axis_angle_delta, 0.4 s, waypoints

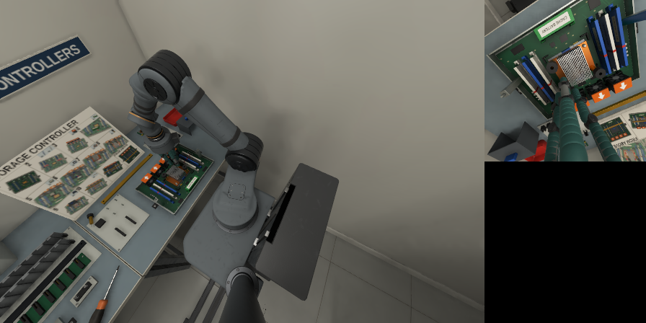R 461 -81 68, 0 0 -100, -26 96 0, 30. Base. Camera -27 110 754, 25 -44 -86, -87 -49 0

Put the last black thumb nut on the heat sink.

position: 0.8 1.6 3.7; rotation: -0.06 -0.05 1.00 6.9; gripper: 3.4
base: 0.0 0.0 0.0
